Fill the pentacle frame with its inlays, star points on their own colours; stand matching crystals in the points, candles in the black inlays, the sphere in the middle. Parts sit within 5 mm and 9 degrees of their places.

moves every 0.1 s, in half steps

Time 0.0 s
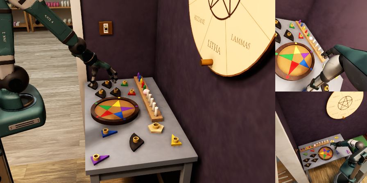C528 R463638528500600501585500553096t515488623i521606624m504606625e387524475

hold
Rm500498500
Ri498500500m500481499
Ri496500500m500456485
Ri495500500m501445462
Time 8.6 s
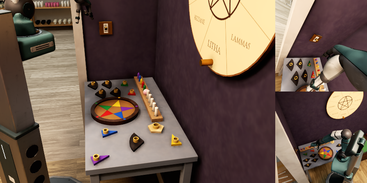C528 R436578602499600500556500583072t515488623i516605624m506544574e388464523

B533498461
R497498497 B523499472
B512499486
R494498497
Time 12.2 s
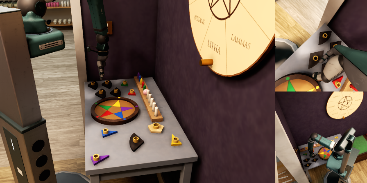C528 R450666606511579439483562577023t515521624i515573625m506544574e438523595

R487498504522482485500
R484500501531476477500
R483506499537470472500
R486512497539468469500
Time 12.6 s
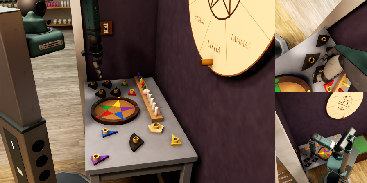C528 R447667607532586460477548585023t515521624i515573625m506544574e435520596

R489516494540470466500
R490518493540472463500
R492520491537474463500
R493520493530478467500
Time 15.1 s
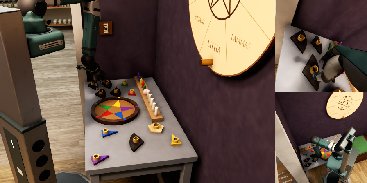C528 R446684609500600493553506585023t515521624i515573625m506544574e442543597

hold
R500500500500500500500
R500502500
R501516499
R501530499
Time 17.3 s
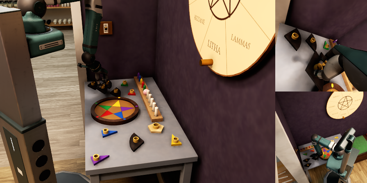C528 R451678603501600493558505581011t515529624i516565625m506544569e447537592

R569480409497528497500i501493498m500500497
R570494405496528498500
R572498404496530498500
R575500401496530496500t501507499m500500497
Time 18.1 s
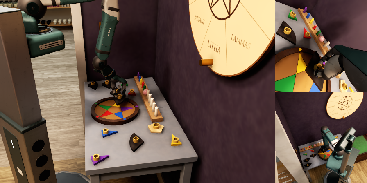C528 R481675563500599489587505548011t515529624i516564625m506544563e472534557

R558512422497522497500
R542524442499516499500
R524530467
R509530486
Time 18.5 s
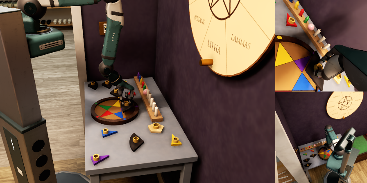C528 R491679551499599487593505537011t515529624i516564625m506545563e476538546

R502518496
hold
hold
R500508497500500503500
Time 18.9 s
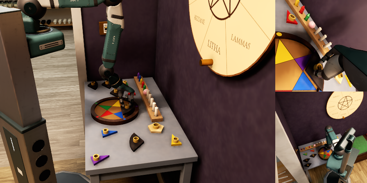C528 R491682551500599487593505537011t515529624i516564625m506545563e476540546

R500514497498500504500
R501516499498500504500
R500516500
R500516500
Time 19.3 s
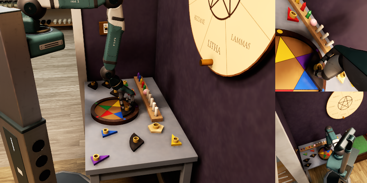C528 R491685550497599486593508537011t515529624i516564625m506545563e476543545

R500514500
R503510497
R507506496
hold
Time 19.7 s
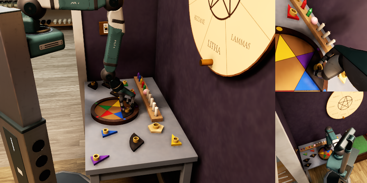C528 R492688550497599486593508537011t515528625i516564625m506545563e477545545

hold
Rt501508498i500494499
hold
hold
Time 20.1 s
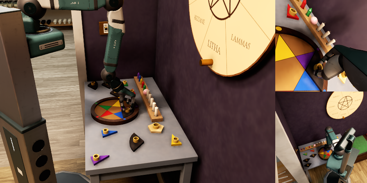C528 R492688550497599486593508537011t516529624i515565625m506545563e477545545

R504500499501502501500
R504502499501504501500
R503502497
R501500499500502500500
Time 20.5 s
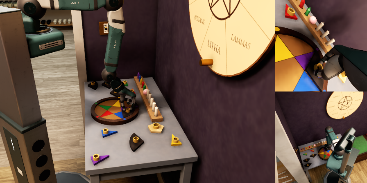C528 R492688550496599487593508535011t516529624i515565625m506545563e477545544

hold
R500502500
Rt501506499i501495499
R500500500t500502500i500498500
Rt500499500i500501500
Rt500497500i500503500
Rt500495500i500505500
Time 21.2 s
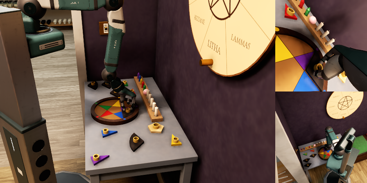C528 R492688550496599487593508535014t515527625i515566625m506545563e477545544

R500500500500500500500
Ri500504500
R500500500i500503500
hold
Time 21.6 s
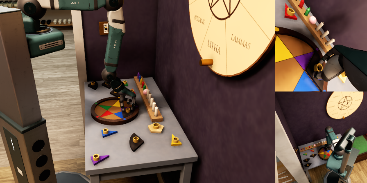C528 R492688550496599487593508535020t515523625i515570625m506545563e477545544

R500496500t500497500i500505500m500499502
R499480501i500505500m500499506
R495462510503502500500i500502500m500498507
R486460540507500502500m500499507
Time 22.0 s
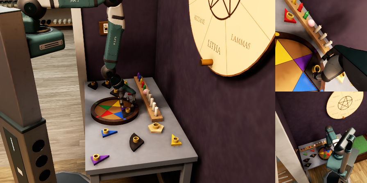C528 R492682552496599489594508535023t515520625i515574625m506543569e476541545

R474468575511494500500i500499500m500500505
R465482600514494501500i500499500m500501504
R460494613517496504500
R460500616520496506500
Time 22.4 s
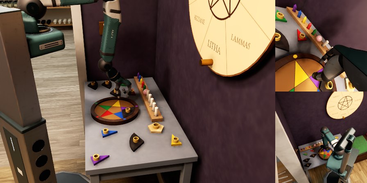C528 R484679573494600500592505539023t515520625i515574625m506544574e471537560

R460502619520498506500
R458502617521498508500
R457502619521498508500
R458502617518498508500
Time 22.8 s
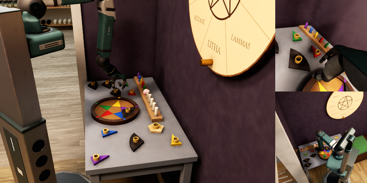C528 R475679599489598514591505541023t515520625i515573625m506544574e461539577

R462506606515496508500
R471518578511496506500
R483530543
R492524518504500502500
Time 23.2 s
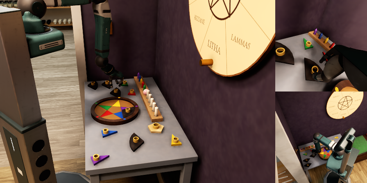C528 R470684613485597519590505543023t515520625i515573625m506544574e454543587

hold
R499500501
R499498501500500500500
R500502500
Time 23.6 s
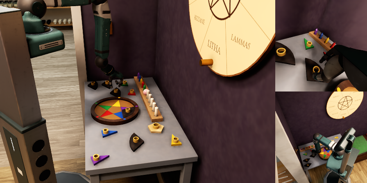C528 R470684613485597520590505543023t515520625i515573625m506544574e454544587

R501516501
R500530503
R499532501
R500526500t500506499i500496500
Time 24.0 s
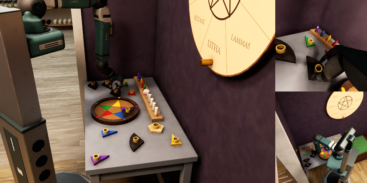C528 R470690614485597520590505543023t515520625i515573625m506544574e454549588

R501514499
R501506499t500505500i500496500
Rt500503500i500496500
Rt500503500i500496500
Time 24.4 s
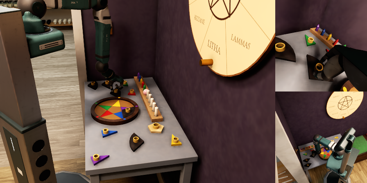C528 R470691614485597520590505543015t515526624i515568625m507544574e454552588

Rt500504500i500496500
Ri500496500
Rt500499500i500495500
Rt500502499i500498499
R499500501499498501500t500506498i501495498m500500498
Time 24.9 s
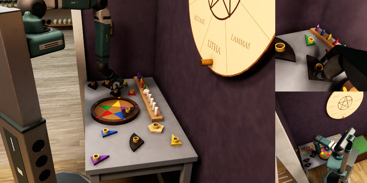C528 R470691614485597520590505543012t515527624i515565625m507544574e454552587

R499500501492488497500t500509498i501494498m500500497
R498498504486474491500m500500497
R497498506479464486500m500500497
R497498506477456483500m500500497
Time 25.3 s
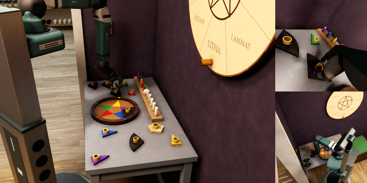C528 R470691614490599505580505560011t515529624i515565625m507544570e453550588

R497498506477454481500t501506499m500500497
R496500504478452479500
R494500505481452477500m500500497
R493500504484454477500
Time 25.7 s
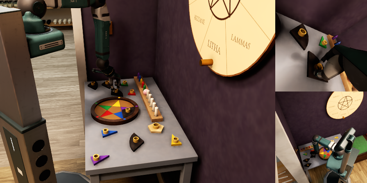C528 R470691614507599489554505584011t516529624i515565625m507544567e451549590

R493500501487462480500
R496500501489470483500m500500497
R499500501496484490500
hold
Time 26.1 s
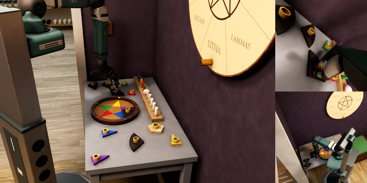C528 R470691614520597486539505592011t516529624i515565625m507544564e450550591

R500500500500498500500t500506498m500501499
hold
R500500500500500500500
R499500499500498500500
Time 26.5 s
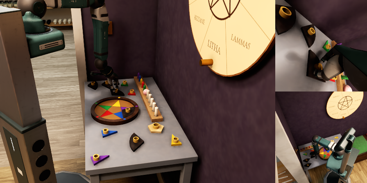C528 R470691614520597486538505592011t516529624i515565625m507545563e450550591

R497500500498488491500
R496500501495476483500
R494502500493464474500
R493502498491460467500
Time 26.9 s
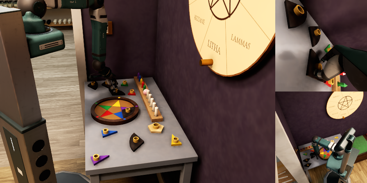C528 R469691614537592488519505598011t516529624i515565625m507545563e448551592

R493502495494458462500
R493504495497462459500
R494504497499470463500
R494502497500478470500
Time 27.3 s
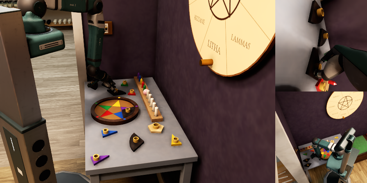C528 R469691614561579498497505600011t516529624i515565625m507545563e446558594

R497488497501488483500
R500472497
R503456492500502500500
R509446481500508503500
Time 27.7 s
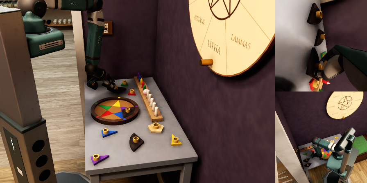C528 R469684613566575500493505600011t516529624i515565625m507545563e446555594

R523450451500518508500
R534462422500528511500
R541478405501532510500
R545492399501536510500
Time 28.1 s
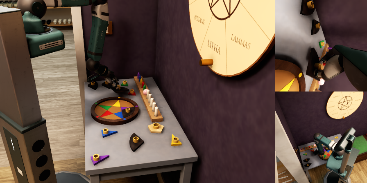C528 R476677596559580488513505599011t516529624i515565625m507545563e455545586

R547498397500538511500
R545500401501536510500
R537506417501530507500
R527514435500524506500
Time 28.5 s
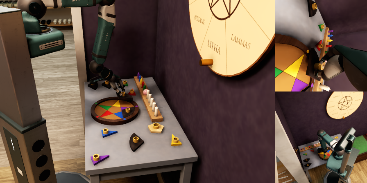C528 R483678578550583477535506594011t516529624i515565625m507545563e466544572

R514524462500514503500
R506528486
R503518497
hold
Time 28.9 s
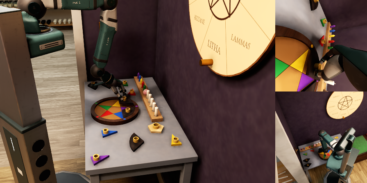C528 R485683573547584474540506591011t516529624i515565625m507545563e468549569

hold
hold
hold
hold
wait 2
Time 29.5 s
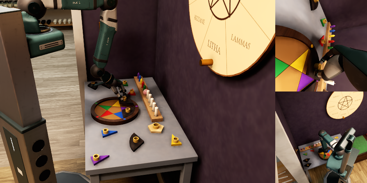C528 R485683573547584474540506591011t516529624i515565625m507545563e468549569

R500506500503500497500
R500512500503502494500
R499514499503500494500t499506499i501493498
R500514500
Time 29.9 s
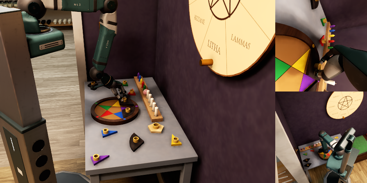C528 R485685573550583475540503591011t515529624i515565625m507545563e468552568

R500516500500500500500
R503512500
R506506500501502501500
R508502503
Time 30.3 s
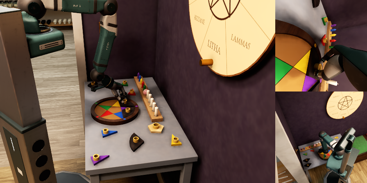C528 R486688573549583475541503591011t515529624i516564625m507545563e468555568

hold
R501500501
hold
hold
R501500501503504506500
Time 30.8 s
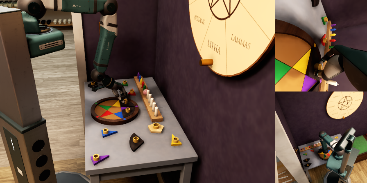C528 R486688574549584475542503591011t515529624i516564625m507545563e468555568

R503500500502508509500
R503500500503506506500
hold
hold
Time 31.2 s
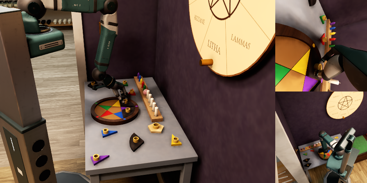C528 R487688574545586475545503589011t515529624i516564625m507545563e468553568

R503502500501504504500t502507498i501494499
R504502502504508507500
hold
hold
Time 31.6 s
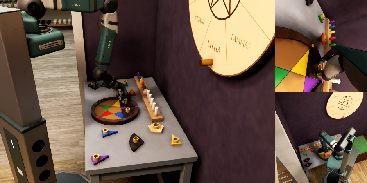C528 R487688574541588475548503588012t515528624i516564625m507545563e468552568

hold
R500500500t501504499i500498499
Rt500501500i500501500
Rt500498500i500502500
Rt500496500i500504500
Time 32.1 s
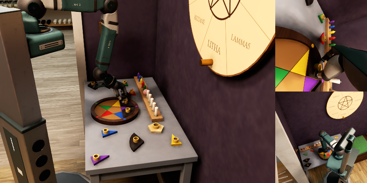C528 R487688574541588475548503588014t515526624i516566625m507545563e468552568

Ri500503500
Rm500500501
Ri500502500m500499505
Rt500499500m500499507
R500496500t500497500i499504500
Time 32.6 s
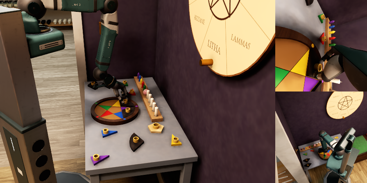C528 R487688574541588475548503588018t515524624i516569625m507544567e468552568

R499480501m500500505
R494462508500496500500t500497500m499500504
R473458530499486499500i500501500
R450466555497476497500m500500502
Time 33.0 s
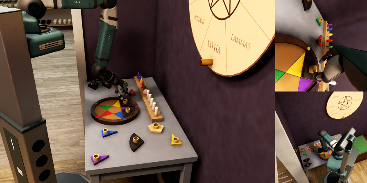C528 R484681577542587476544503590023t515521624i515573625m506544573e467546571

R433482572497468497500
R424494583499464496500m500500501
R420500587499462496500
R419502589497460494500
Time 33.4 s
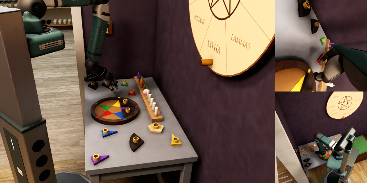C528 R469679594550586487519504598023t515520624i515573625m506544574e455545586

R419502589499460493500
R419502589500460494500
R419502589500462494500
R417502587500462494500
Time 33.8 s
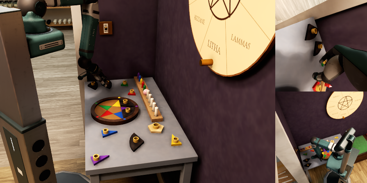C528 R453679613556583502490505599023t515520624i515573625m506544574e439546599

R417502587500464494500
R417502587500466494500
R419502586502468496500
R426506576502472496500
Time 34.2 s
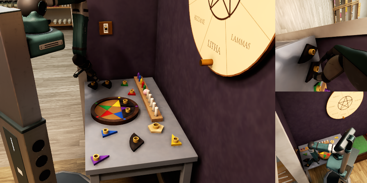C528 R436680632558580516465506594023t515520624i515573625m506544574e422546608

R448520553503482497500
R470530530501490499500
R484522512
hold
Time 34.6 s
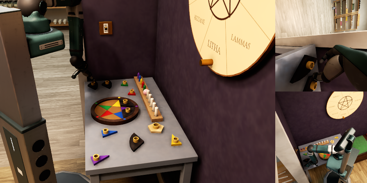C528 R429684640557579522457506590023t515520624i515573625m506544574e415551610

R497500500
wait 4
R499500499
hold
hold
hold
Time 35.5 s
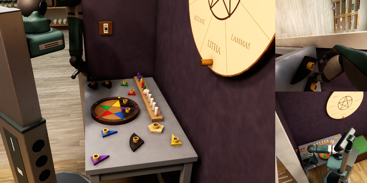C528 R428684640557579523456506590023t515520624i515573625m506544574e415551610

R501516499
R500532497
R499534499
R499524499t501504500i500496500
